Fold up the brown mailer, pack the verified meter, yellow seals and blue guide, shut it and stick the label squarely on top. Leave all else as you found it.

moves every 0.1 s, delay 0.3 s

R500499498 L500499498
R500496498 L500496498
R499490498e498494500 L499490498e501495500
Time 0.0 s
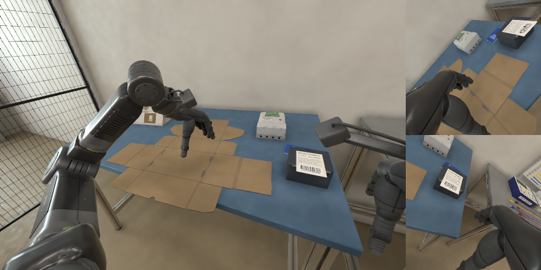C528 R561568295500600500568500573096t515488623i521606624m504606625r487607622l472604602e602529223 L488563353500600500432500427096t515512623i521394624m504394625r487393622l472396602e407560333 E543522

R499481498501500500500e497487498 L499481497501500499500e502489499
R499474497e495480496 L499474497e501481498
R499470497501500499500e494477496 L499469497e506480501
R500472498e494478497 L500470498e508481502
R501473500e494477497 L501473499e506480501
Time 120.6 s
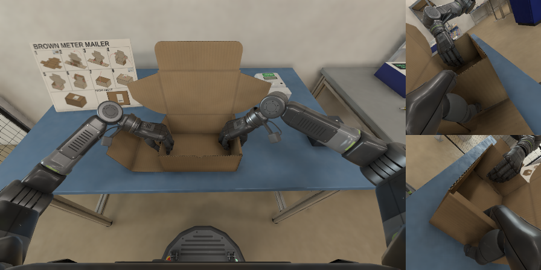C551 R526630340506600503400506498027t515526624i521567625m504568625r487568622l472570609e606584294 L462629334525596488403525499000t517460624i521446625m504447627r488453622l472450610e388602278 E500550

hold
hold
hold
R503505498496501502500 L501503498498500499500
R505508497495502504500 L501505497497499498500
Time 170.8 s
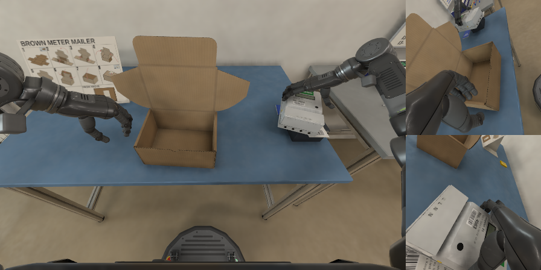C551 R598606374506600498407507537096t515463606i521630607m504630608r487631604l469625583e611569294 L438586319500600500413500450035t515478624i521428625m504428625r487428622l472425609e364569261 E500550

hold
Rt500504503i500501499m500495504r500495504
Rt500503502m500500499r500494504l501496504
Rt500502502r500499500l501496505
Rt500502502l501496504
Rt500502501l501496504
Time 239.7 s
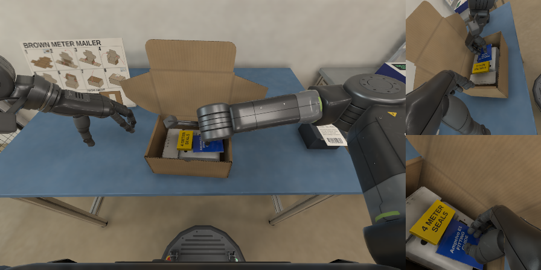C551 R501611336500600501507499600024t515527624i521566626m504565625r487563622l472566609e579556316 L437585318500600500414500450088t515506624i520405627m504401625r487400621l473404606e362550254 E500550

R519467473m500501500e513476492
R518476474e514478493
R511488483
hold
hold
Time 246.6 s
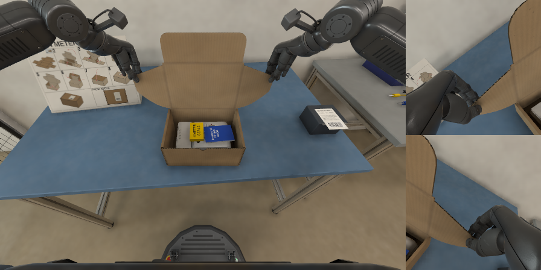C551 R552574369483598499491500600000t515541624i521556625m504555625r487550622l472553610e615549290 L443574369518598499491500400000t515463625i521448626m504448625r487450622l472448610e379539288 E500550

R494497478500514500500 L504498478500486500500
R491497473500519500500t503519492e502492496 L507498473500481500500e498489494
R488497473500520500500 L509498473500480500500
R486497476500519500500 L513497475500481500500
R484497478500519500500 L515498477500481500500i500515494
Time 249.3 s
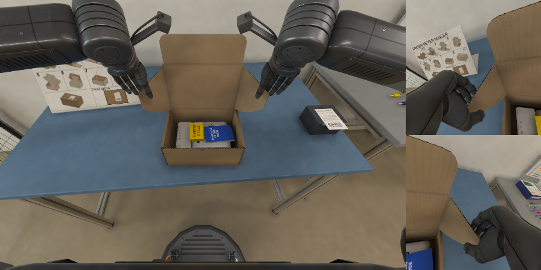C551 R539573350485599509554500584028t516527625i521573625m504568626r487567622l472567610e606541298 L455573350514598510555500416030t516478624i522429625m504436624r487434622l473433610e389528293 E500550

Rm500502500 Lt500499500i501508503m500498500
R495499494500496499500m500496501 L504500494499504501500i500505501m500503500
R487500485499489498500i500497500 L513501485498511502500
R482500482499483497500m500496500 L518500482498517503500i500503500m500503500
R484500485499480496500 L516499485499520503500
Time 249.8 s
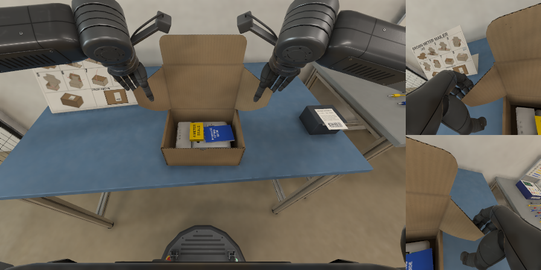C551 R539573350485599509554500584056t515513625i521582625m505586624r487581622l472582609e606541298 L455573350514598510555500416056t515487624i521417625m504415625r487419622l473418610e389528293 E500550

R488499491499480496500i500497500 L512499491499520503500
R490498495498480497500 L509498495499520503500i500504500
R491498497499481497500 L508498497500520504500i501504500
R492499499501480497500i501497500 L508499498501520504500
R492500499503480496500 L509499498503520504500
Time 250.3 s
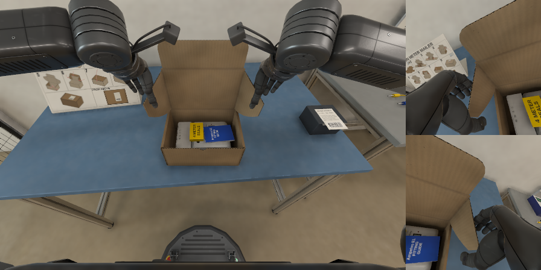C551 R533574344489599504531499595053t515513625i520582625m504581625r487581622l472583609e606541298 L461574344511599504531500405053t515487624i521418625m504419625r487419622l473418610e388528293 E500550

R491500499504481496500 L510500499504519504500e497501498
R489501499505481496500i502499500 L511501499505519503500
R487504499506481497500i502500500 L513504500506519503500
R485507500507481498500e504507499 L515507500507519502500
R484508501508481499500i501501500e505506498 L516509501508519501500
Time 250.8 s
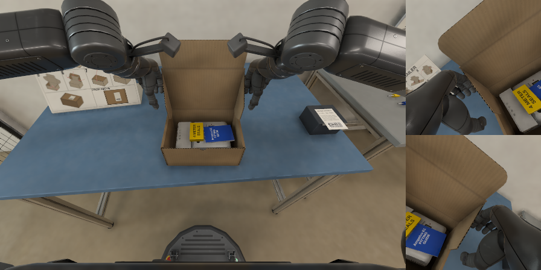C551 R529574343495600503499497600051t515513625i520579625m504581625r487581622l472583609e608542297 L465574344505600503499503400052t515487624i521421625m504419625r487419622l473418610e386530292 E500550

R484509503508482501500e504510497 L516509503508518499500i501499500
R483509506509482502500i500502500 L516510507509518498500i501498501
R483510511510483504500 L517509511510517496500
R484509516511484505500i500502500 L517509516510516495500i500498500
R485508522510486506500i500502500 L516508522510514494500
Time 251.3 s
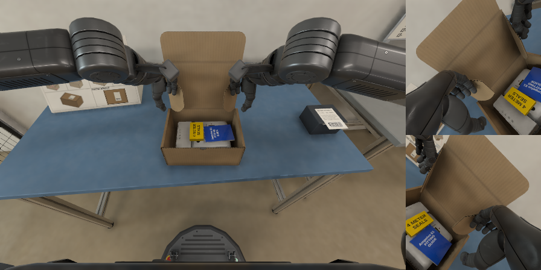C551 R522577345495599513468486594051t515513625i522578625m504581625r487581622l472583609e609545297 L472577345505599513468514406051t515487624i521422625m504419625r487419622l473418610e385534293 E500550

R485507529510489506500 L515507529510511494500i499499499e503515507
R486507535508493505500m500501501 L514507534508507495500e508512511
R488508537505497503500i499500500 L512507537505503496500e513507514
R491507530502499502500 L509507530m501498501e514507513
R496503516m500502500 L505503516501500499500
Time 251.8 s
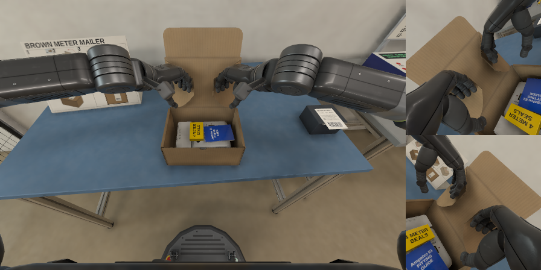C551 R514581354482595527448468579052t515513625i522581625m504579625r487581622l472583609e610554297 L480581355517595527448532421051t515487624i522420625m504421625r487419622l473418610e385542295 E500550

R502498494499501500500m500501500 L498498493499499501500m500500501
R509494469496504497500r500502500 L490494469496496503500m500501499r500498500
R515492453493507495500m500499500 L485492453493493505500m499501499
R517492449491509495500e512484488 L483492449491491505500e488484485
R517494456490512495500 L483494456490488505500
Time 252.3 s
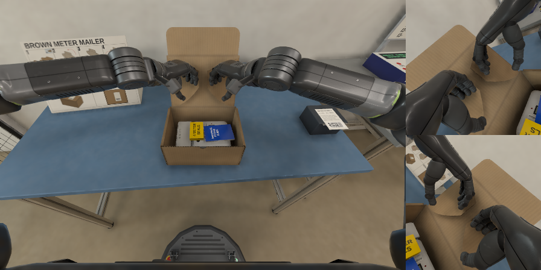C551 R510584365479593530447463576053t515513625i521581625m504581626r487580622l472583609e606557300 L484584365521593530447537423052t515487624i521419625m505419626r488420622l473418610e389544298 E500550

R517496467490515495500 L483496467490486505500
R517497477490516495500 L483497477490484505500r500501500
R518497483490517496500 L481497483490483504500
R520498485489517496500 L479498486490483504500
R524498487489517497500 L476498488489483503500
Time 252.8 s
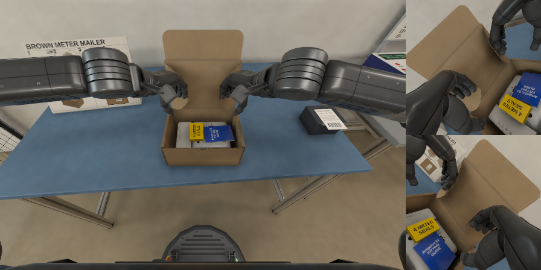C551 R518582345490597520458478588052t515513625i521580625m504580626r487581622l472583609e610551296 L476582345510597520459522412052t515487624i521420625m504420625r487419622l473418610e384539294 E500550

R531498492490515497500 L469498492490484503500
R540498498492513498500 L460498498492487502500e483498480
R537499501495509498500e519498480 L463499501495492502500
R522499500 L478499501497496501500
hold
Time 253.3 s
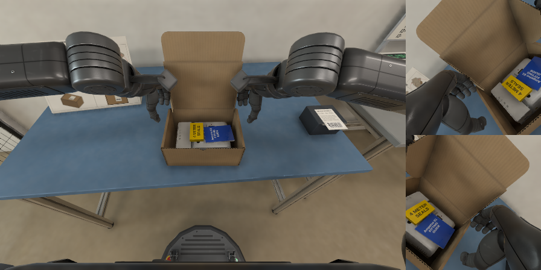C551 R530581338498600505483495598052t515513625i521580625m504580626r487581622l472583609e611547295 L465581338502600505484505401052t515487624i521420625m504420625r488419622l473418610e383535291 E500550

R500499500
hold
hold
hold
R483497498501498501500
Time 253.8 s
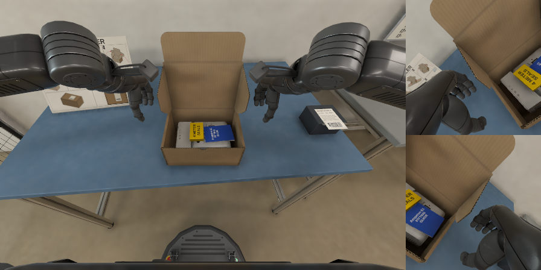C551 R539581338500600500491500600052t515513625i521580625m504580626r487581622l472583609e616546289 L455581338500600500492500400052t515487624i521420625m504420625r488419622l473418610e378535285 E500550

R468496498502496501500
R462497502505491501500
R468499506508487501500
R474500508510484502500
R478500509510483503500i501500500
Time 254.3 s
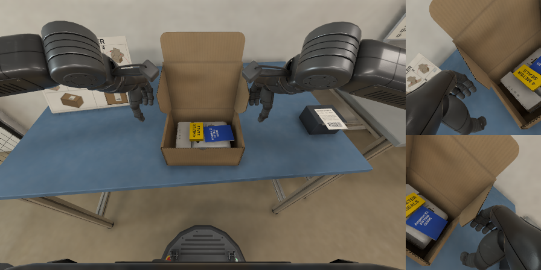C551 R534580338499600501489499599052t515513625i521580625m504580626r487581622l472583609e612546293 L455581338500600500492500400052t515487624i521420625m504420625r488419622l473418610e378535286 E500550

R482500513510483504500
R485500517509484504500
R486501521510484505500e503509497
R486502524510485505500
R486504529511487506500
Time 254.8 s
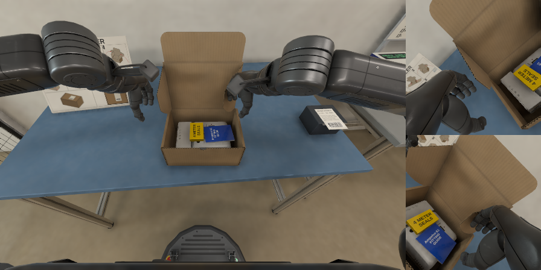C551 R521580343494599515465484592052t515513625i521580625m504580626r487581622l472583609e609549297 L455581338500600500492500400052t515487624i521420625m504420625r488419622l473418610e378535285 E500550

R486505534510490506500m500501500
R487508539507494505500m500502500
R489508539
R493506527501500501500r500501500
R498501508500501500500
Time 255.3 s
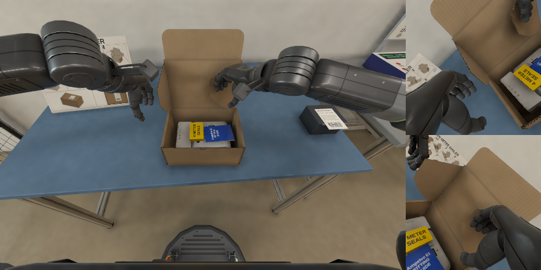C551 R513582357481594528447466578052t515513625i521580625m504579625r487581622l472583609e609555297 L455581338500600500492500400052t515487624i521420625m504420625r488419622l473418610e378535286 E500550

R505497481497503498500
R512494459494505497500m500499500r500503500e512489489
R517493449492508495500e514485487
R518492449491510495500e513484488
R517494458490513495500e506485494
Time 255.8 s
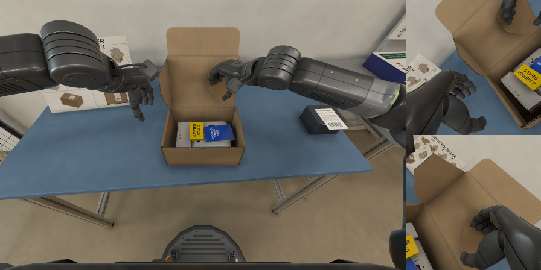C551 R511584365480593529447464577052t515513625i521580625m504581625r488580621l472582609e606557300 L455581338500600500492500400052t515487624i521420625m504420625r488419622l473418610e379535285 E500550

R517495469490515495500m500501500r500499500
R518496478489517495500
R519497483489517496500
R523498486489518497500i499500500
R528498489490517497500
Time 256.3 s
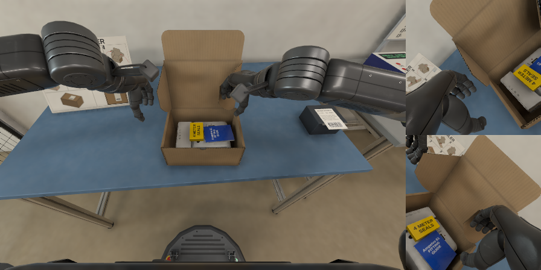C551 R519581344491598519460479589052t515513625i521580625m504580625r487582621l472583609e610550296 L455581338500600500492500400052t515487624i521420625m504420625r488419622l473418610e378535286 E500550

R537498494491514497500
R542498499493511498500
R531499501
R514499500
hold
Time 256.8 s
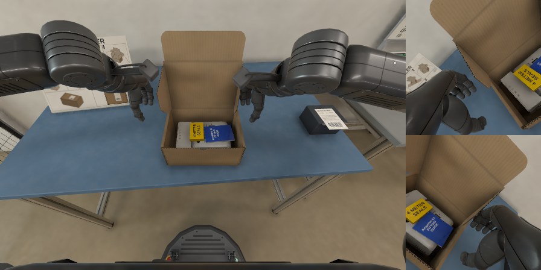C551 R532581338499600504485496599052t515513625i521580625m504581625r488581621l472583609e612547294 L455581338500600500492500400052t515487624i521420625m504420625r488419622l473418610e379535285 E500550

hold
hold
R500499499
R502491500501501500500t500495500i501506500m500505500r500505500l501503501 L500498498501504502500t500494500i500506500m500505500r500506500l500503499
R505476503503503500500e501488497 L500495496502510505500t500489500i500511500m500511500r500511500l500509499
